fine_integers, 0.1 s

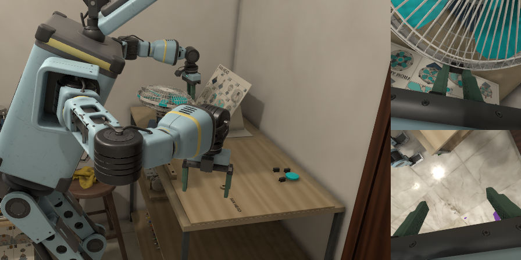R 402 -369 190, -1 1 -100, 94 -34 -1, 104. L 539 594 156, 7 3 -100, -31 95 0, 23. Base. Camera 154 -1308 754, 20 91 -37, 98 -19 7
40172,-36907,19019,-25604,-17958,-10,10423,53909,59430,15637,-4855,30288,214,2317,0,0,0

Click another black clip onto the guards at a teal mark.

40130,-36918,19095,-25611,-17959,-23,10423,53122,59226,16917,-4682,29282,417,1984,-2,5,4
